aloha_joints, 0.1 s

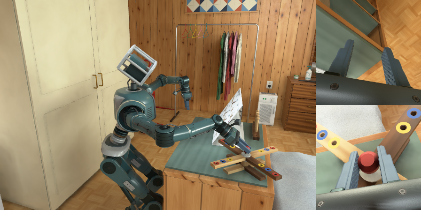R joints 93 58 -91 95 -137 64 68, 641 -371 957, 77 -27 -59, -33 -95 1, 28. L joints 107 66 -89 123 -83 98 -113, 387 272 959, 14 5 -99, -16 99 2, 44. Torso joints 292. Base. Camera 245 -1464 1544, -4 95 -31, 100 4 -1
[1.866, 1.150, -1.557, 2.153, -1.456, 1.706, -1.976, 0.40, 1.615, 1.013, -1.592, 1.664, -2.400, 1.117, 1.183, 0.26, 0.292, 0.000, 0.000, 0.000]

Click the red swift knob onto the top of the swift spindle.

[1.866, 1.150, -1.557, 2.152, -1.456, 1.706, -1.976, 0.40, 1.606, 1.013, -1.594, 1.664, -2.408, 1.111, 1.191, 0.01, 0.292, 0.000, 0.000, 0.000]
